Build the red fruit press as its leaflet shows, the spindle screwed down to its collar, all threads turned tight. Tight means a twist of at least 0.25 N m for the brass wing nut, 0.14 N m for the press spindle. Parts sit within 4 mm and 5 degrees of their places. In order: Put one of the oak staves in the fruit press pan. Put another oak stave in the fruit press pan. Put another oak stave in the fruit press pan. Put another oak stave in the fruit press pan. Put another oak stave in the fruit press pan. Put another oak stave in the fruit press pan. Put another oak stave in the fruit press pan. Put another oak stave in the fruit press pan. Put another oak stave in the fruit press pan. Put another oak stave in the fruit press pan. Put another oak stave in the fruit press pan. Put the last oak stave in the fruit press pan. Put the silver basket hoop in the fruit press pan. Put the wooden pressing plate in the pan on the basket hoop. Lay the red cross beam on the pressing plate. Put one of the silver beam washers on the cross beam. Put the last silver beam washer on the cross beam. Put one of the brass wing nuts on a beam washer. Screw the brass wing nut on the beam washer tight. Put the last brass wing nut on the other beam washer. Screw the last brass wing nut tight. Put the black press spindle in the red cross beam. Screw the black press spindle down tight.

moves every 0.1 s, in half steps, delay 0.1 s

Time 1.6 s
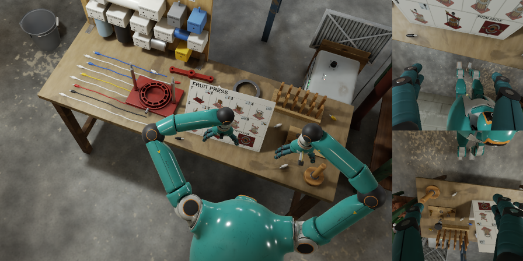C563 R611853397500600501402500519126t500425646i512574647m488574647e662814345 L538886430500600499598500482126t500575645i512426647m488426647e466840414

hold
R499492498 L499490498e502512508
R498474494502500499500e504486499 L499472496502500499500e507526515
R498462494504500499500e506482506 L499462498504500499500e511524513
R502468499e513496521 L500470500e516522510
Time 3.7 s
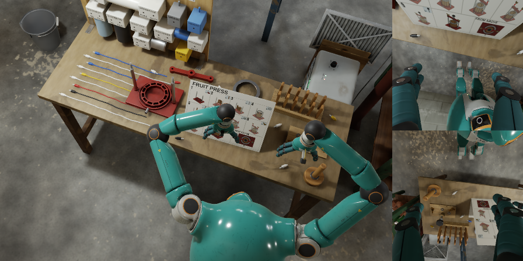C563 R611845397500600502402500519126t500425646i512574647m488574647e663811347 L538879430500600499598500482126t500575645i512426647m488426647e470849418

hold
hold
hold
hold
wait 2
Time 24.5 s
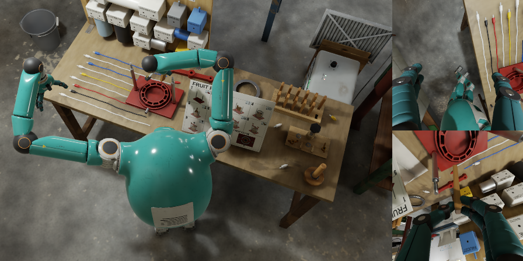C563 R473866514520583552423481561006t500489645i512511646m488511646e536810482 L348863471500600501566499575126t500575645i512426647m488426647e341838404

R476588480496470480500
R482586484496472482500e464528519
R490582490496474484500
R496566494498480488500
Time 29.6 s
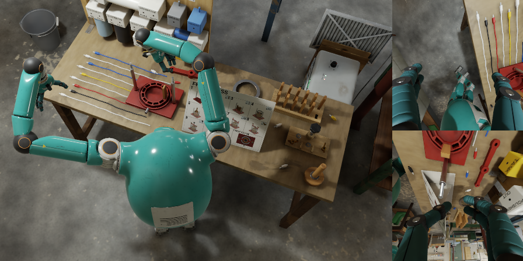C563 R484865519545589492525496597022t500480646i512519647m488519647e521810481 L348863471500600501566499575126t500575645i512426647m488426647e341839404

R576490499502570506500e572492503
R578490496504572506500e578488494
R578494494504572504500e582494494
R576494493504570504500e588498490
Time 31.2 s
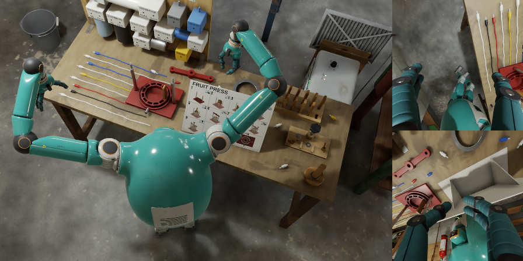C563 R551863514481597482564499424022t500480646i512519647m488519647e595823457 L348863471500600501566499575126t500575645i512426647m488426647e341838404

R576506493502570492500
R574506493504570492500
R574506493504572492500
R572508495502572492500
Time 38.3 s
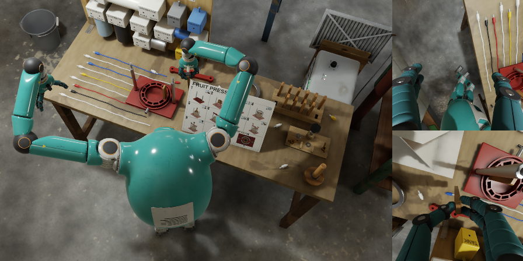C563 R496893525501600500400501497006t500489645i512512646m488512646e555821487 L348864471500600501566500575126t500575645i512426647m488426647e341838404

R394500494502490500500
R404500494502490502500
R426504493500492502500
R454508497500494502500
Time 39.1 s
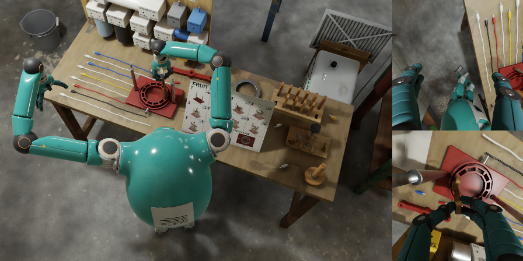C563 R469895523500600500401500487006t500489645i512512646m488512646e535822491 L348864471500600501566500575126t500575645i512426647m488426647e341838404

hold
R510506502500498504500
R518512502500498510500
R514514500500498508500
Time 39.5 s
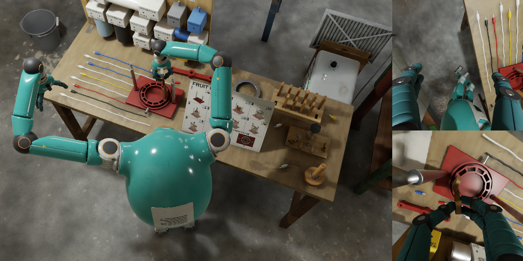C563 R470895523498600500401498487006t500489645i512512646m488512646e539823491 L348864471500600501566499575126t500575645i512426647m488426647e341838404

R506514500
R500516500
R500516500
R502520500
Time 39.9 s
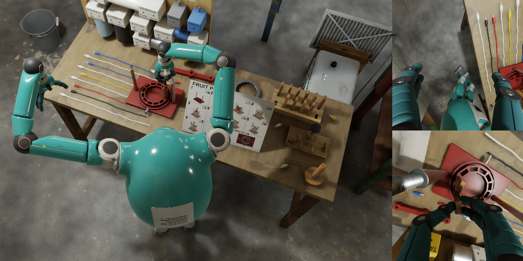C563 R471899523495600501401495486006t500489645i512512646m488512646e540824492 L348864471500600501566499575126t500575645i512426647m488426647e341838404

R502524500
R500526500
R498526500
R500518500
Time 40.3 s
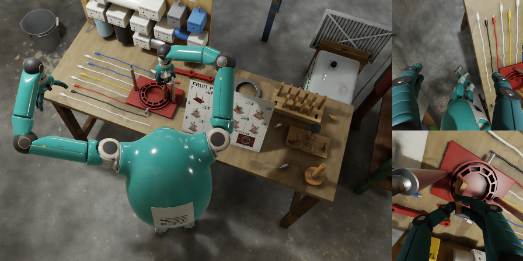C563 R472904523495600501401496486006t500489645i512512646m488512646e540827493 L348864471500600501566500575126t500575645i512426647m488426647e341838404

hold
hold
Rt500513494i500488495m500488495
Rt500499500i500499500m500499500
Rt500499500i500501500m500501500
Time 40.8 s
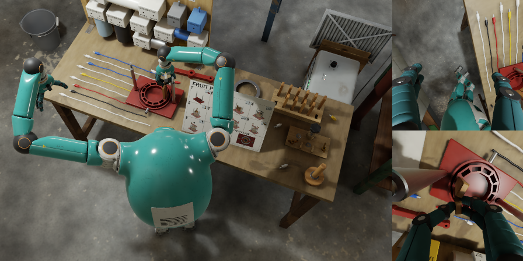C563 R472905523495600501401495486007t500488645i512512646m488512646e540827493 L348864471500600501566500575126t500575645i512426647m488426647e341838404

Rt500498500i500503500m500503500
Rt500497500i500504500m500504500
Rt500495500i500505500m500505500
Rt500494500
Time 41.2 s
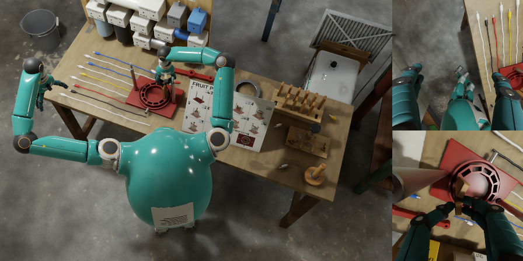C563 R472906523495600500401496486013t500485645i512515646m488515646e540827493 L348864471500600501566500575126t500575645i512426647m488426647e341839404

Rt500496500i500503500m500503500
hold
hold
R500488500
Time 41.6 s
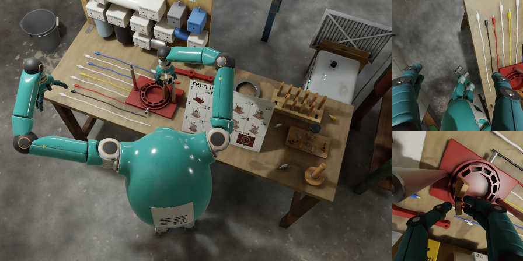C563 R472906523495600501401496486021t500480645i512519646m488519646e540827493 L348864471500600501566499575126t500575645i512426647m488426647e341838404

R500466500
R514452502500502500500
R544452505500506500500
R574462509500510500500
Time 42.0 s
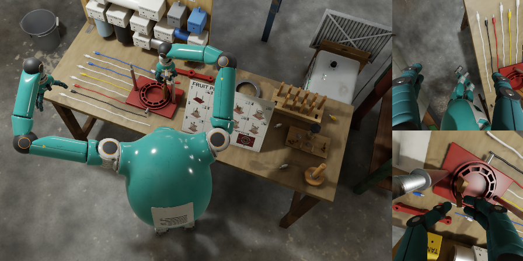C563 R476897524495600501401495488022t500480645i512519646m488519646e544823491 L348864471500600501566499575126t500575645i512426647m488426647e341838404

R596478508500512498500
R606490508500512498500
R608494506500512498500e581498466
R608498504500512498500e579502464
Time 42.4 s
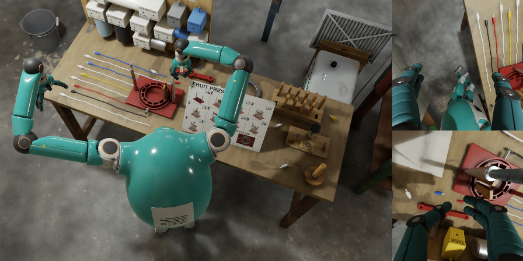C563 R498893525496600502400496497022t500480645i512519646m488519646e562822485 L348864471500600501566499575126t500575645i512426647m488426647e341839404

R608500502498512498500e577508462
R610500498498512498500e575508457
R608502496500512498500e573514455
R606500492500512498500e571514449
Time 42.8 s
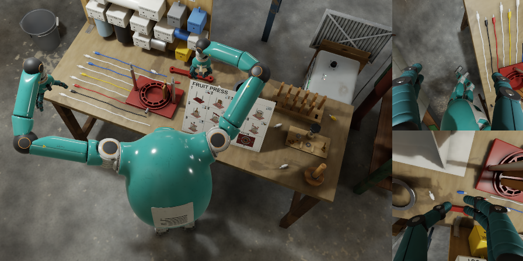C563 R520894525497600501400497505022t500480645i512519646m488519646e575823478 L348864471500600501566499575126t500575645i512426647m488426647e341839404

R608500490500512498500
R608500492500512498500
R610502494498512498500
R608500498498512498500
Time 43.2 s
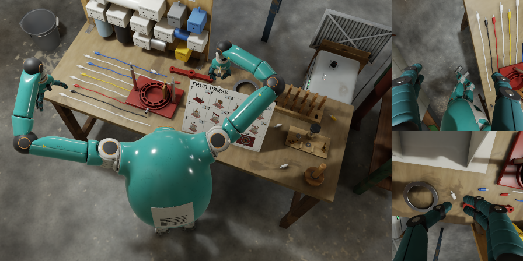C563 R547894523498600501401498516022t500480645i512519646m488519646e593829464 L348864471500600501566499575126t500575645i512426647m488426647e341839404

R608498504500512498500
R608498508500512498500
R608498508500514498500
R608500506500514498500
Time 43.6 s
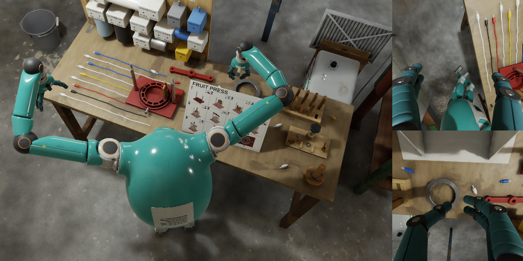C563 R571893524498600501403498525022t500480645i512519646m488519646e601834455 L348864471500600501566499575126t500575645i512426647m488426647e341839404

R608502504500512498500
R608504500498512498500
R608504496498512498500
R610504494500510498500
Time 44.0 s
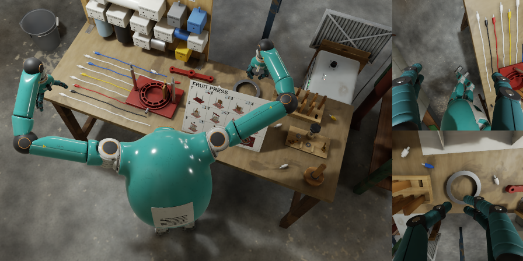C563 R595894524499600500406499534022t500480645i512519646m488519646e605838450 L348864471500600501566499575126t500575645i512426647m488426647e341839404

R608506494500506498500
R606508492500504498500
R602510492e500500498
R582514492e498498502
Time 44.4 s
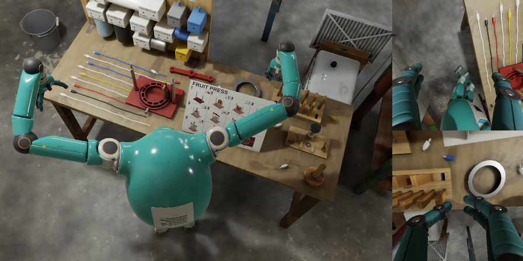C563 R616896522499600499407500538022t500480645i512519646m488519646e606840449 L348864471500600501566499575126t500575645i512426647m488426647e341839404

R554518495
R526518497
R510508500
hold
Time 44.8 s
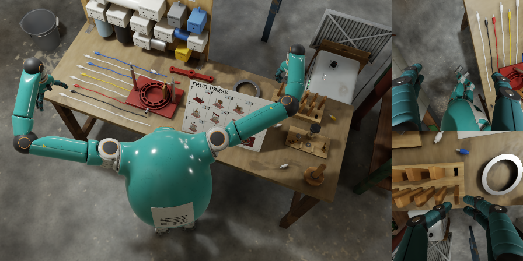C563 R626899521500600500407500537022t500480645i512519646m488519646e606840449 L348864471500600501566500575126t500575645i512426647m488426647e341838404

hold
hold
R498520500
R498538500
R500540500
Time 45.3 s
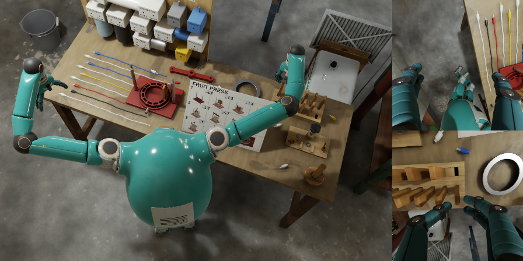C563 R626902521500600500407500537022t500480645i512519646m488519646e606840449 L348864471500600501566499575126t500575645i512426647m488426647e341838404

R500532500
R500518500
R500506500
hold
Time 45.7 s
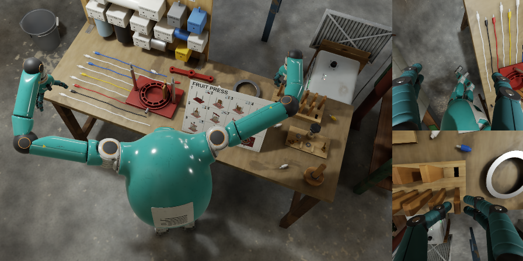C563 R626907521500600500407500537022t500480645i512519646m488519646e606841450 L348864471500600501566499575126t500575645i512426647m488426647e341838404

Rt500503500i500496500m500496500
Rt500504500m500495500
R500500500i500495500
Rt500504500i500495500m500495500
Rt500504500i500495500m500495500
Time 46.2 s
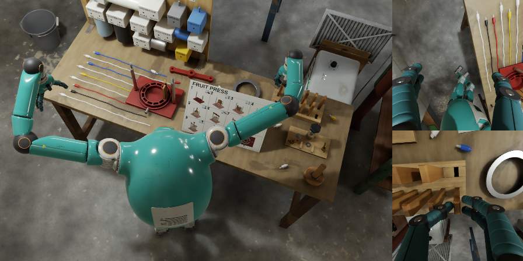C563 R626907521500600500407500537013t500484645i512514646m488514646e606841450 L348864471500600501566499575126t500575645i512426647m488426647e341838404

Rt500504500i500495500m500495500
Rt500499500i500495500m500498500
Rt500510496i500493497m500493497
Rt500520490i500485493m500485493
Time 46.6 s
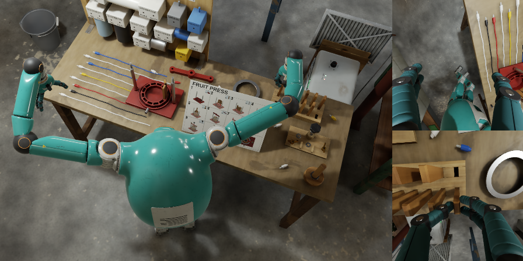C563 R626907521500600500407500537010t500485646i512511647m488512647e606841450 L348864471500600501566499575126t500575645i512426647m488426647e341838404

Rt500529483i500480489m500479489
Rt500527484
Ri500479489m500479489
hold
hold
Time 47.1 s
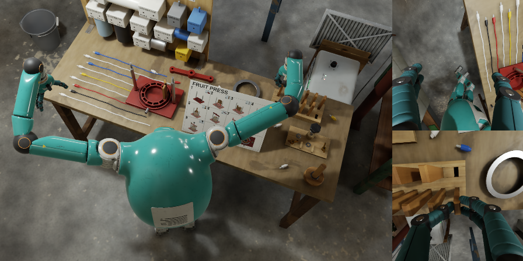C563 R626907521500600500407500537006t500488644i512510646m488510646e606841449 L348864471500600501566499575126t500575645i512426647m488426647e341838404

R500478500
R500456500500498500500
R496442502500488500500
R486440506500476500500
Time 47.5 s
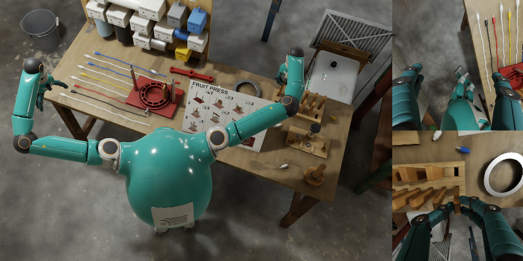C563 R626900521500600500406500534006t500488644i512510646m488510646e606840449 L348864471500600501566499575126t500575645i512426647m488426647e341838404

R456452515500456500500
R424468519500438500500
R408480516500430500500
R404486506500430500500
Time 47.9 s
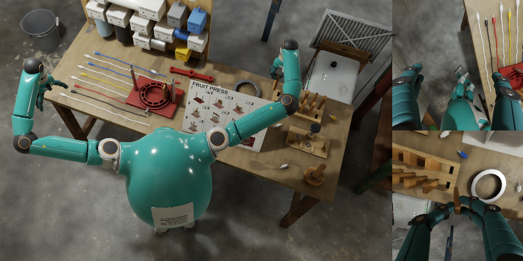C563 R612892524500600500400500493006t500488644i512510646m488510646e605838450 L348864471500600501566500575126t500575645i512426647m488426647e341838404

R404484496500430500500
R406482490500430500500
R406482490500430502500
R404482490498430502500e488482510
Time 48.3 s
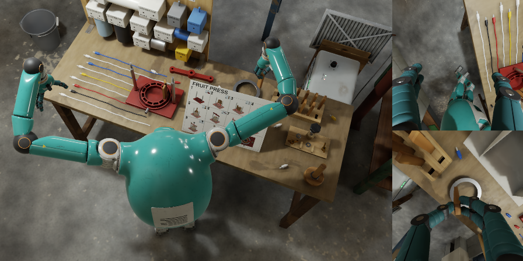C563 R593888523501600500415501448006t500488644i512510646m488510646e605837450 L348864471500600501566500575126t500575645i512426647m488426647e341838404

R404484490498430500500
R404484492500430500500
R404488496500432502500
R404492500498432502500
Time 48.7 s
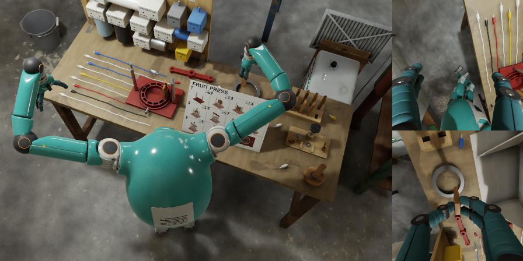C563 R572885522501600500453501412006t500488644i512510646m488510646e602834453 L348864471500600501566500575126t500575645i512426647m488426647e341839405

R404496504498430502500
R404498508500430502500
R404500512500430502500e459478545
R406504514500432500500e449474549
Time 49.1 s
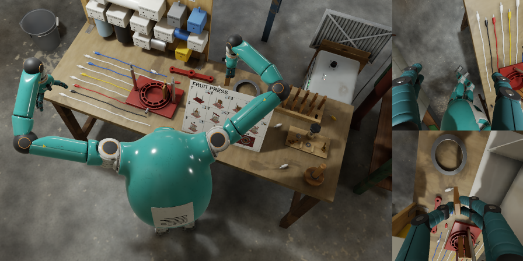C563 R548884523500600500512500401006t500488644i512510646m488510646e593829464 L348864471500600501566500575126t500575645i512426647m488426647e341839404

R404504518500430500500
R404506520500430502500
R404508522500430502500
R406510522500430502500
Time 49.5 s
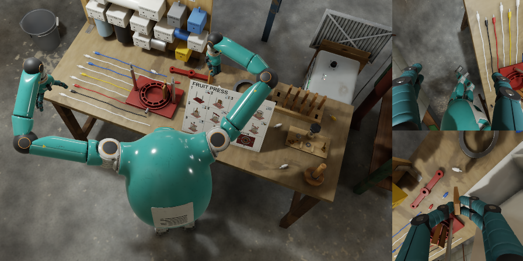C563 R529885527501600500555500417006t500488644i512510646m488510646e583826473 L348864471500600501566500575126t500575645i512426647m488426647e341839404

R406510522500430502500
R404510522500430502500e429500545
R404510522500430502500
R404510522500430502500
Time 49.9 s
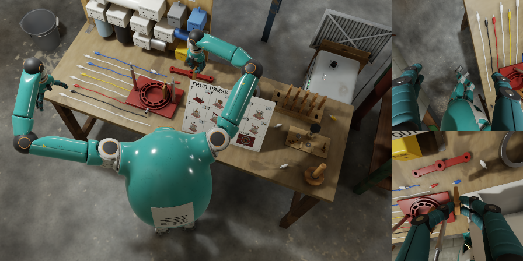C563 R505887532500600500593500463006t500488644i512510646m488510646e564826487 L348864471500600501566500575126t500575645i512426647m488426647e341839405

R406510520502430502500
R404510518502430502500
R404508512500430500500
R404504504500430500500
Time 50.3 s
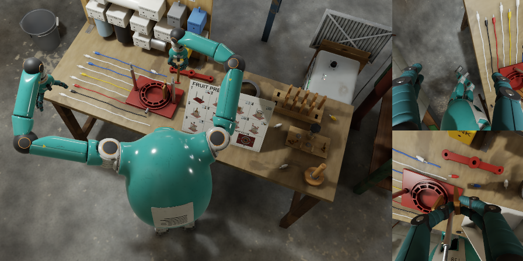C563 R487889536500600500600500508006t500488644i512510646m488510646e551830493 L348863471500600501566500575126t500575645i512426647m488426647e341839405

R410504492502432502500e426508511
R422508484502438502500
R450518483500454502500
R478530486500470500500
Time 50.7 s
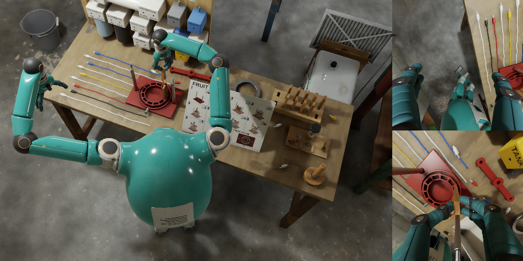C563 R468891534500600500584500554006t500488644i512510646m488510646e534832496 L348863471500600501566499575126t500575645i512426647m488426647e341838404

R496520496500486500500t500526486m500478489
R500506500
hold
hold
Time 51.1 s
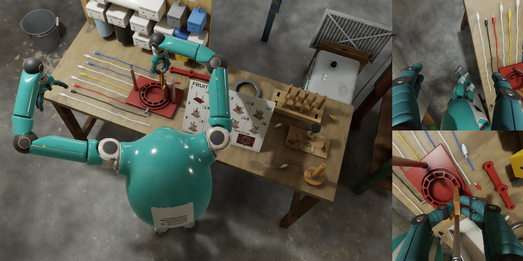C563 R467894533500600500579500562006t500488644i512510646m488510646e532835497 L348864471500600501566500575126t500575645i512426647m488426647e341838404

R504508492504502500500
R510514486508502498500
R510514486508502496500
R506512490508502498500
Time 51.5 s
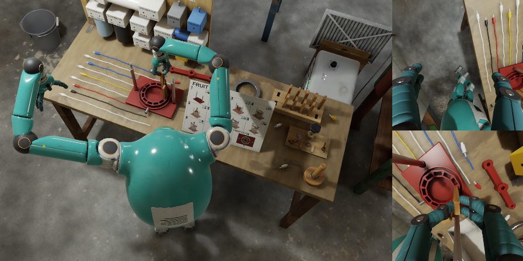C563 R468897531502600504579496561006t500488644i512510646m488510646e534834497 L348864471500600501566499575126t500575645i512426647m488426647e341838404

R504512494
R502514498
R500516500
R500516500
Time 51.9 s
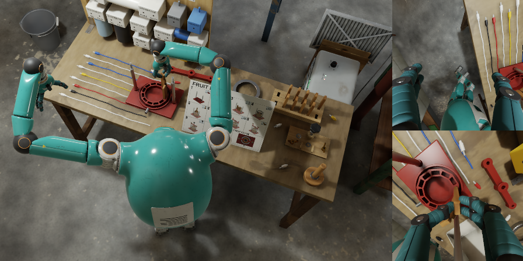C563 R469900530502600506580495560006t500488644i512510646m488510646e536835497 L348864471500600501566500575126t500575645i512426647m488426647e341838404

R500518500
R500522500
R500524500
R500524500
